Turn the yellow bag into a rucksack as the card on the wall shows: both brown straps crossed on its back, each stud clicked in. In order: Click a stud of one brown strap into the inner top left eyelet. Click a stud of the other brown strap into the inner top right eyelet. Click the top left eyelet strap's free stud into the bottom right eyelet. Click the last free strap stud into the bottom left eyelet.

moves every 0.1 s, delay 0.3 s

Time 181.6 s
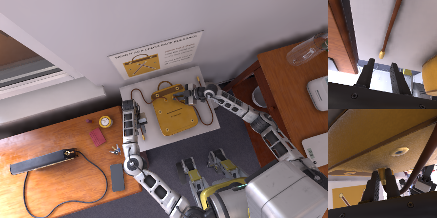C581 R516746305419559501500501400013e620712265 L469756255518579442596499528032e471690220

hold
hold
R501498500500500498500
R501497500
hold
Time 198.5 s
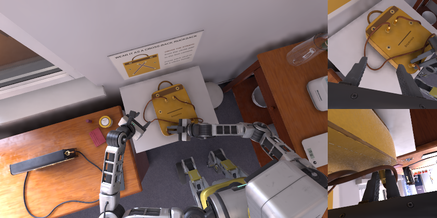C581 R507745259420559503496500400013e622724254 L477714272537581544576500435060e453673175

hold
hold
R500500500
L500500500
hold
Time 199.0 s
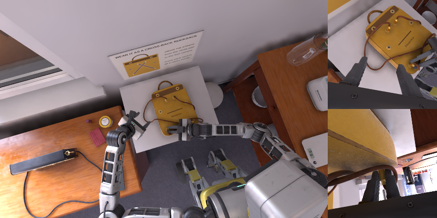C581 R506745259419559503496500400013e622724254 L477715272538582544576500435060e453673175

hold
R500499500
R500497500
hold
hold
R500500500500500500500
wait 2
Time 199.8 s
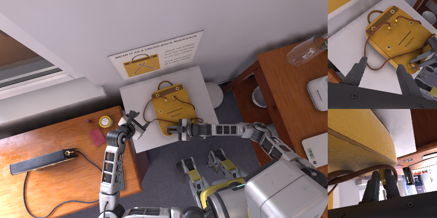C581 R506745259419559503496500400013e622724254 L477715272538581544576500435060e453673175

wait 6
R500500500500500500519
hold
hold
hold
R501499499
R503496500
